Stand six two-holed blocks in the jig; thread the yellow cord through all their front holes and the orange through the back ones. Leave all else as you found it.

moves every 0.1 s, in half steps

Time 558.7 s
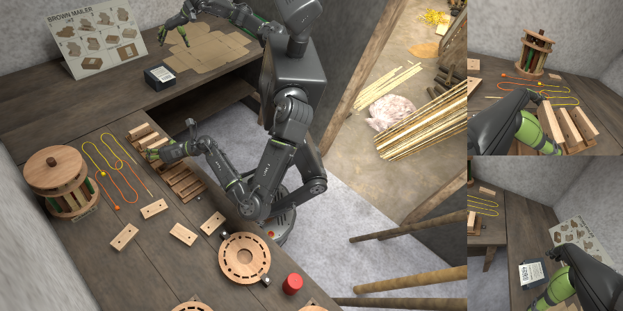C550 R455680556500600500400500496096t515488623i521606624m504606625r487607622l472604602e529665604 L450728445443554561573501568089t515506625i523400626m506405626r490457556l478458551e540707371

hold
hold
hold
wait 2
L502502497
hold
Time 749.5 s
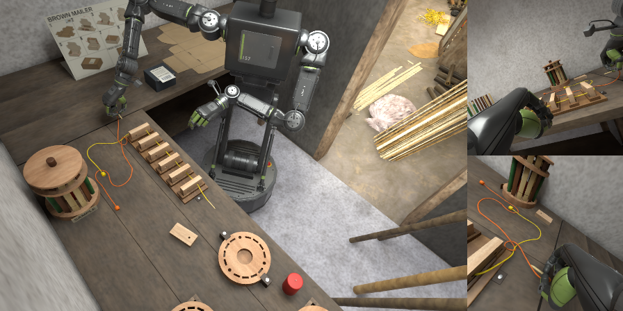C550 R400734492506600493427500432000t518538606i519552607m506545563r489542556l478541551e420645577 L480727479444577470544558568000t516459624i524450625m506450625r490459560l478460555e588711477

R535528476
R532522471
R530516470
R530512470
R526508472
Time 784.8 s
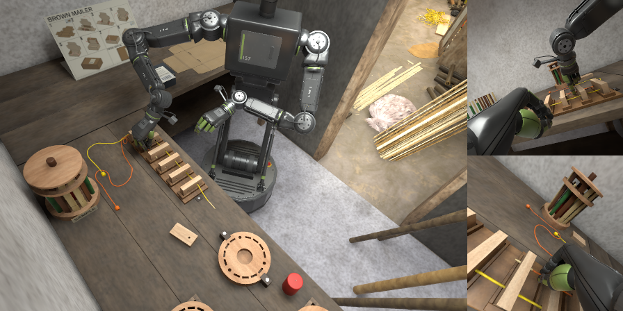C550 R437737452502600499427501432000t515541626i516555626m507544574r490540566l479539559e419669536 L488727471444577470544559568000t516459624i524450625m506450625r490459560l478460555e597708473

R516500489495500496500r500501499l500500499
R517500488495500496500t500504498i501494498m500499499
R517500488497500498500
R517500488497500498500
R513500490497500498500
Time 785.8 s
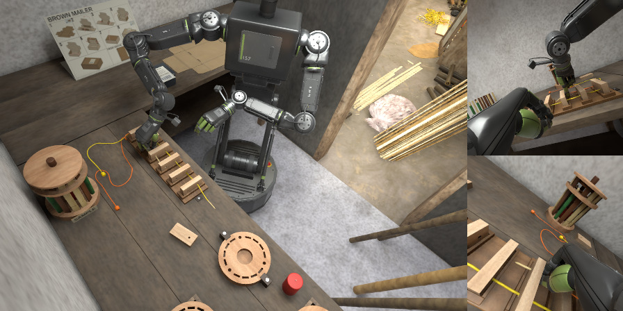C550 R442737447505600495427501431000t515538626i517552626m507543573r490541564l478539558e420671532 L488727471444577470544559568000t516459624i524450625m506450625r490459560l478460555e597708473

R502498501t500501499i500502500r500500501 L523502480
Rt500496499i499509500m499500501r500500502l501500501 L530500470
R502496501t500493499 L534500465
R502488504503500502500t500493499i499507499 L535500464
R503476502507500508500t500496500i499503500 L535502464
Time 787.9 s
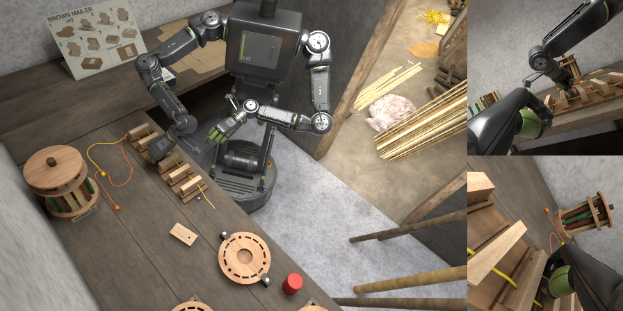C550 R450738438475593527427501432005t515532625i516561625m506543574r490540566l479539559e436676503 L500727458444577470544559568000t516459624i524450625m506450625r490459560l478460555e612703469

Rt500506500i500496501
hold
Rt500506500i500494500
Rt500506499i501492499
Rt500506499
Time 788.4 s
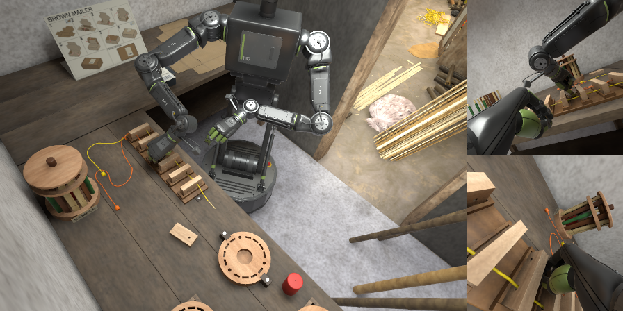C550 R450738438475593527427501432000t515538625i516555626m506543574r490540566l479539559e436676503 L500727458444577470544559568000t516459624i524450625m506450625r490459560l478460555e612703469

Rt500502499i500498499
Rr500500499l500500499
R500502503m501500499
hold
R502500501497500498500
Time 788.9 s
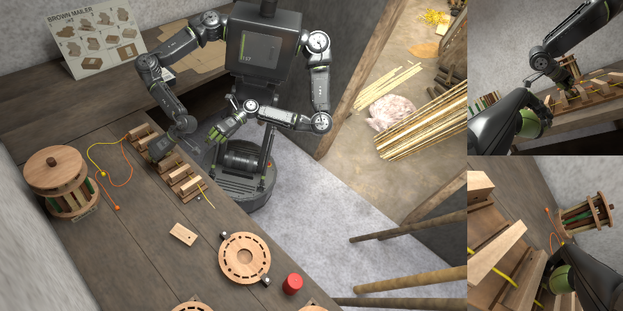C550 R450739439476593527427501432000t515539624i516555626m507543573r490540565l479539559e436676504 L500727458444577470544559568000t516459624i524450625m506450625r490459560l478460555e612703469

R502496501492500494500
R500496503486500489500
R500496503482498484500
R499494502479500482500e474492535
R499494502477500480500
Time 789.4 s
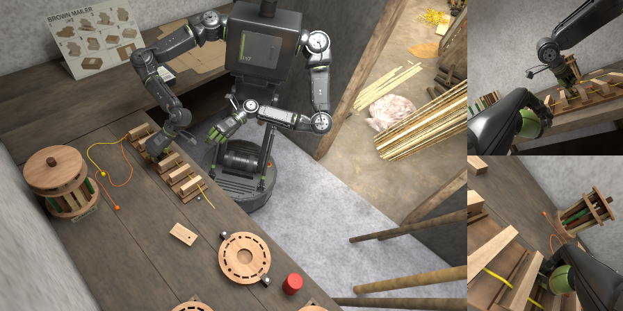C550 R450737438489599512427500432000t515538624i516555626m507543573r490540565l479539559e431675510 L500727458444577470544559568000t516459624i524450625m506450625r490459560l478460555e612703469

R500494503479500482500
R500496503482500484500
R500496503487500488500
R500498503493500492500
R502498501497500498500
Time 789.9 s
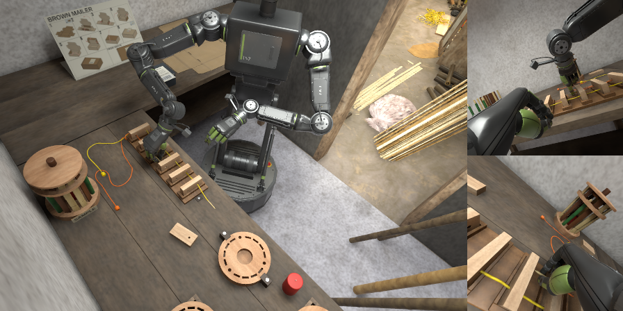C550 R450736438501600500427501431000t515538624i516555626m507543573r490540565l479539559e426674518 L500727458444577470544559568000t516459624i524450625m506450625r490459560l478460555e612703469

hold
hold
R507502498
R512502494
R513502492498500499500
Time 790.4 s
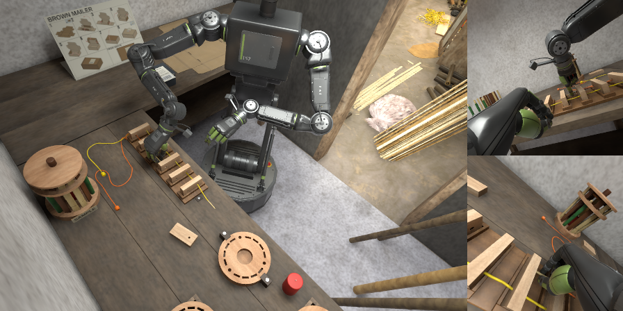C550 R452737437501600500427500431000t515538624i516555626m507543573r490540565l479539559e427675518 L500727458444577470544559568000t516459624i524450625m506450625r490459560l478460555e612703469

R512500491
R510500493497500498500
R509500494494500495500
R508500496492500494500
R507500498494500495500
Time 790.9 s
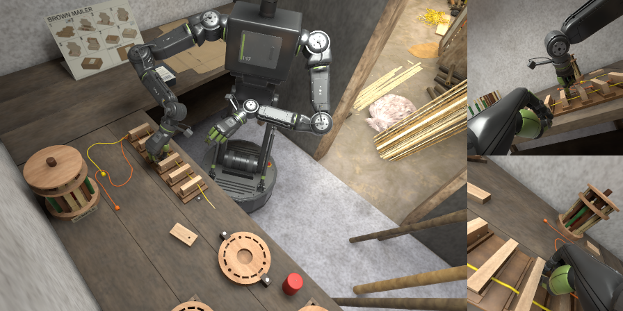C550 R454736435505600495427500431000t515539624i516555626m507543573r490540565l479539559e427676517 L500727458444577470544559568000t516459624i524450625m506450625r490459560l478460555e612703469

hold
R503502500
hold
hold
Rt501501500r500500499
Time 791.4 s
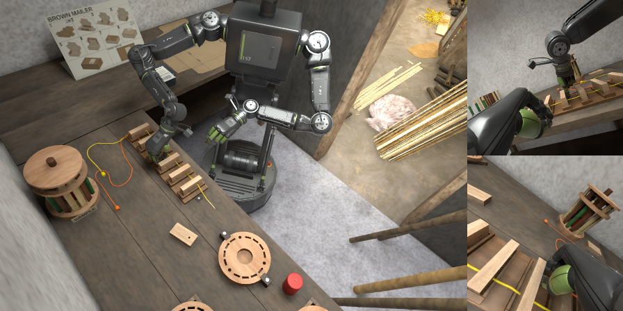C550 R454737434505600495427500431000t515538624i516555626m507543573r490540565l479539559e427676518 L500727458444577470544559568000t516459624i524450625m506450625r490459560l478460555e612703469

R503498502i500499500r500500499
R500498503t500499500i500501500r500500501
R499498504t500497500i500503500r500500501
R496502509503500502500t499495500i499505500
R489504514506500505500t500495500i499505500m500500501l500500501
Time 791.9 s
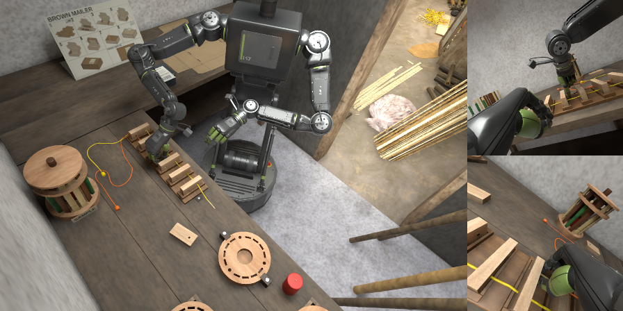C550 R453736436504600496427500431001t515535624i516559626m507543573r490540565l479539559e427676518 L500727458444577470544559568000t516459624i524450625m506450625r490459560l478460555e612703469

R485504516507500508500
R488504516505500506500r500500501
hold
R499502504
Re499490494
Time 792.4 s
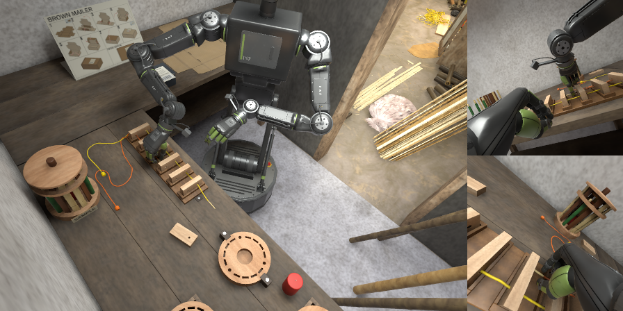C550 R451737438501600499427500431005t515532624i515561626m507543574r490540566l478539559e426675519 L500727458444577470544559568000t516459624i524450625m506450625r490459560l478460555e612703469

hold
hold
Rt500505500i501494500
R503502500
Rt500505500i501494500
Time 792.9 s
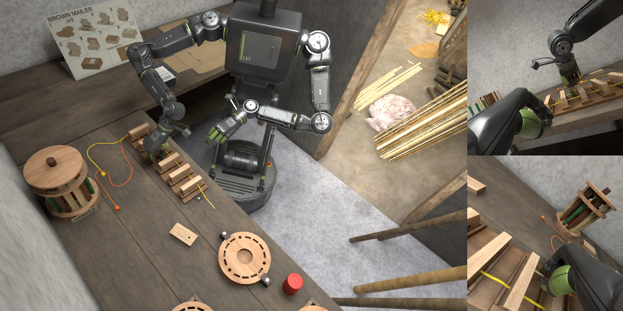C550 R451737438501600499427500431000t515536624i516556626m507543574r490540566l478539559e426674519 L500727458444577470544559568000t516459624i524450625m506450625r490459560l478460555e612703469

Rt500505500i501494500
R502500501t500504500
Rt500501499i500497499
R504498498498500499500i500498499r500500499l501500499
R509496494497500498500t500504499i500496499m500500499
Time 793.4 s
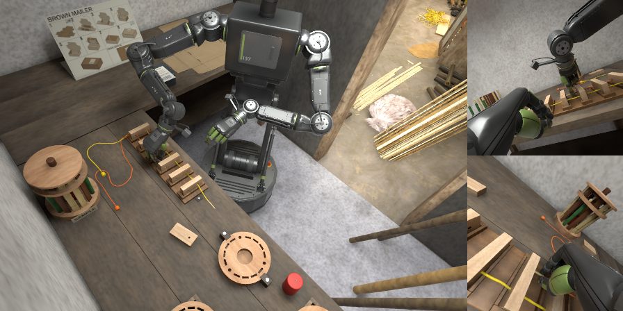C550 R451737437501600499427500431000t515537624i516554626m507543574r490540566l479539559e426674519 L500727458444577470544559568000t516459624i524450625m506450625r490459560l478460555e612703469

R513496490495500496500
R514498491495500496500r500500499
R514500491495500496500
R513500492495500496500
R508500496
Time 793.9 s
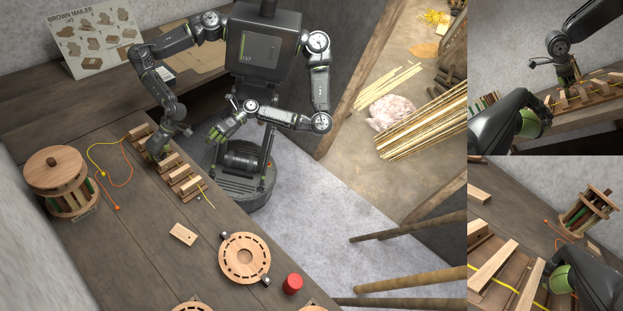C550 R454736435505600495427500431000t514538625i516554626m507543573r490540565l479539559e427675517 L500727458444577470544559568000t516459624i524450625m506450625r490459560l478460555e612703469

hold
hold
R502498501i501496499
Rt500501499i500499499
Rt501497500i500504500m499500501r500500501l500500501
R500500503t501495500i499508500
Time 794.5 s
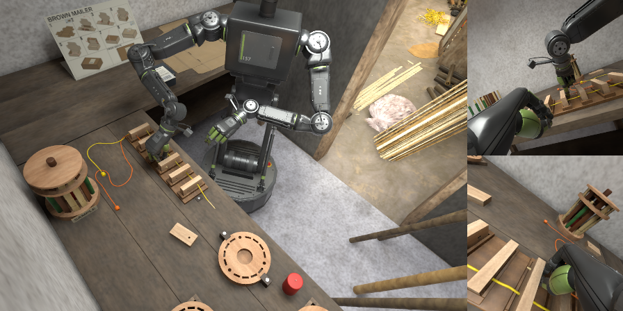C550 R454736434505600495427500431000t515536625i516553626m506543573r490540565l479539559e427675517 L500727458444577470544559568000t516459624i524450625m506450625r490459560l478460555e612703469

R496500509502500501500t501496500i499511500r500500501
R491502516503500502500i499507499
R486502519505500504500
R484502521506500505500
R488502519505500506500
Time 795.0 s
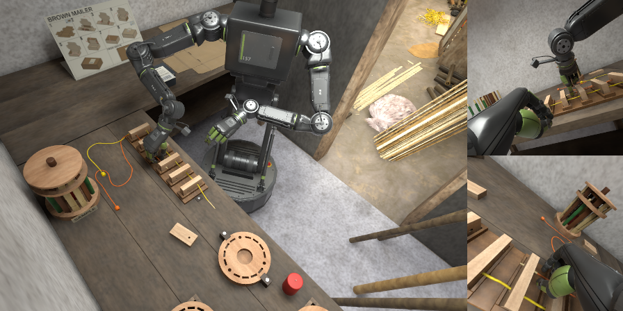C550 R451736438503600498427501431005t515532625i515562626m506543574r490540566l479539559e425674520 L500727458444577470544559568000t516459624i524450625m506450625r490459560l478460555e612703469

R491502516504500505500
hold
hold
R502500501
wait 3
Rt500507500i501495500
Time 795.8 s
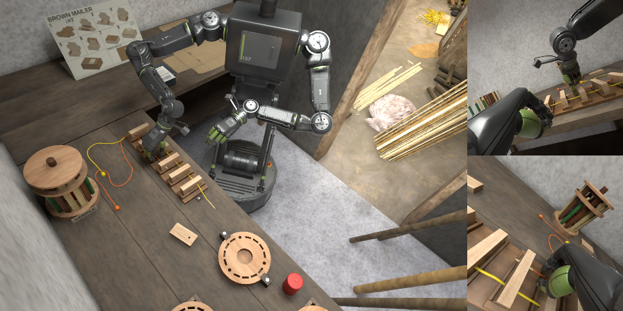C550 R449736440500600500427500431005t515532625i516561626m506543574r490540566l479539559e425674521 L500727458444577470544559568000t516459624i524450625m506450625r490459560l478460555e612703469

R502502501
Rt499507500i500494500
Rt499506499i500494500
Rt500507500i501494500
Rt500507500i501493499
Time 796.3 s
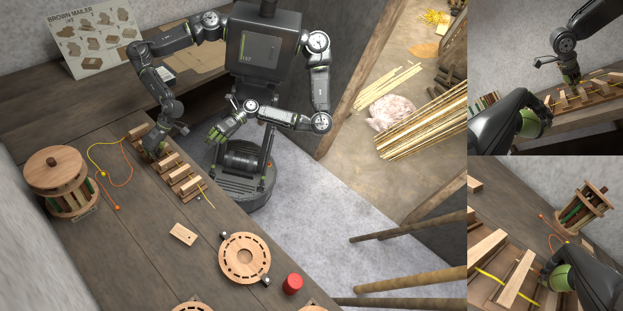C550 R449737440500600500427500431000t515540626i516555627m506543574r490540566l479539559e425674521 L500727458444577470544559568000t516459624i524450625m506450625r490459560l478460555e612703469

Rt500507499i501492498
Rt500505498
R503500500t500505498m500500499r500500499l500500499
R508500496498500499500
R513500490497500498500
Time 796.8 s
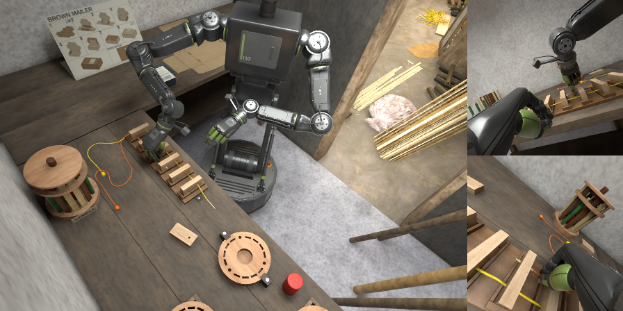C550 R450737439501600499427500431000t515540626i516554626m506543573r490540565l479539559e425674520 L500727458444577470544559568000t516459624i524450625m506450625r490459560l478460555e612703469

R514500488495500496500r500500499
R514500488495500496500
R514500488495500496500m500500499
R514500488
R514500488497500498500
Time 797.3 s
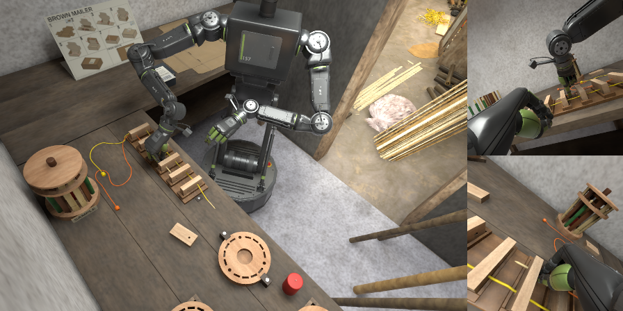C550 R453736435504600496427500431000t515540626i516554626m506543572r490540564l479539558e427675518 L500727458444577470544559568000t516459624i524450625m506450625r490459560l478460555e612703469

R512500491
R507502498498500499500
hold
hold
hold
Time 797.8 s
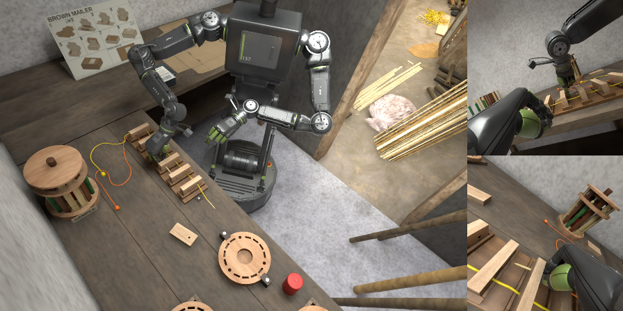C550 R454736434505600495427500431000t515540626i516554626m506543572r490540564l479539558e427676518 L500727458444577470544559568000t516459624i524450625m506450625r490459560l478460555e612703469

R502498501t500506499i501495499 L512502491
Rt500500499i500500499m500500501r500500501 L523502480
Rt500494499i499506500m500500502l500500501 L531500468e531476488
R502498504t500492499i499507499r500500502 L536500465
R502484504505500504500t500492498i499507499r500500501 L538502463
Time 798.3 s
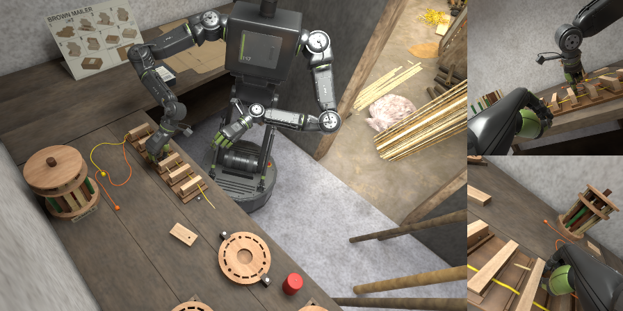C550 R454736435505600495427500431002t515534625i516559626m506543574r490540566l478539559e427675518 L507727451444577470544559568000t516459624i524450625m506450625r490459560l478460555e619699468

R503468500510500507500t500496499 L535502466
R510454493513500512500i500502500 L530500470
R519452484518500516500 L524500478
R533468470518500516500e539484432 L513502490
R542492461518500516500e552490424 L505502496
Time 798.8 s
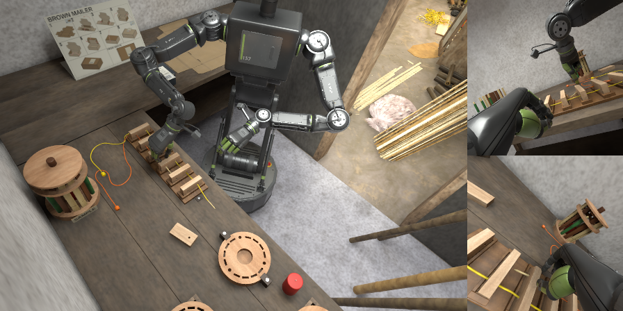C550 R458726430492599509427501432006t515532624i516562625m506544574r490540566l478539559e432672507 L512727445444577470544559568000t516459624i524450625m506450625r490459560l478460555e626696467

R538516466518500516500e557502430
R529534474516500515500e555510444
R517546488512500514500
R507546498509500512500
R502538501505500506500
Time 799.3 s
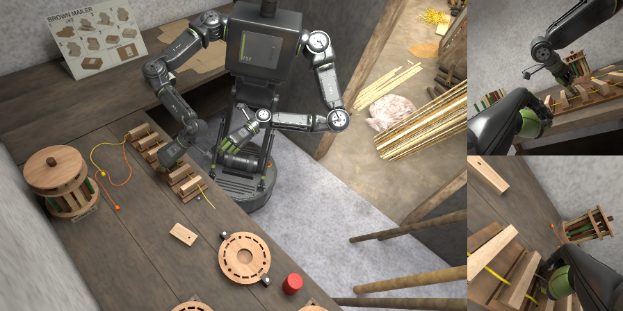C550 R463735426480596522427500432006t515532624i516562625m506544574r490540566l478539559e445675494 L512727444444577470544559568000t516459624i524450625m506450625r490459560l478460555e626696467

R500528503
R500514503
R502506501
hold
hold
Rt500504500i500496500
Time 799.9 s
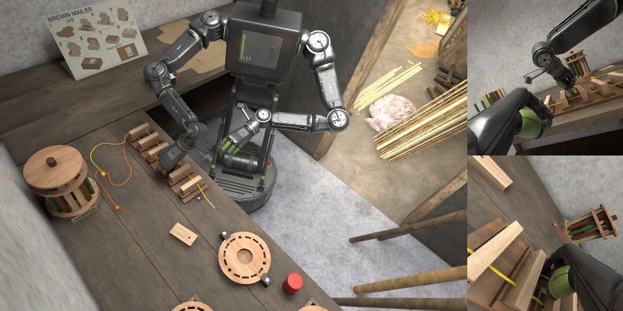C550 R463738426480595522427500432006t515532624i516561625m506544574r490540566l478539559e446676494 L512727444444577470544559568000t516459624i524450625m506450625r490459560l478460555e626696467

R500502500
Rt500504500i500496500
Rt500504500i500496500
Ri500496500
Rt500504500i500495500
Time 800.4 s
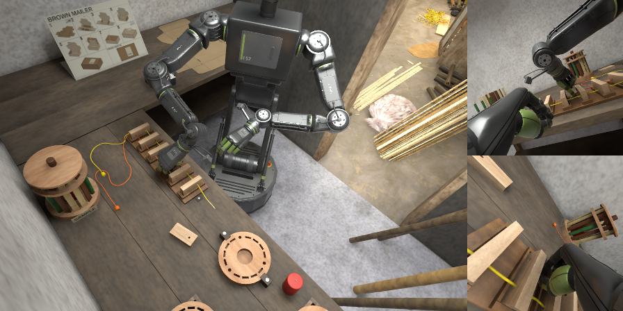C550 R463738425480595522427500432000t515537624i516555626m506543574r490540566l478539559e446676494 L512727444444577470544559568000t516459624i524450625m506450625r490459560l478460555e626696467

R500500503497500498500t500504500i501495500
R499498504492500491500t500500499i500499499
R498496503485500486500i500499499m500500499r500500499l501500499
R495494504480500483500i500499499
R496494502479500482500t501501500i500502499
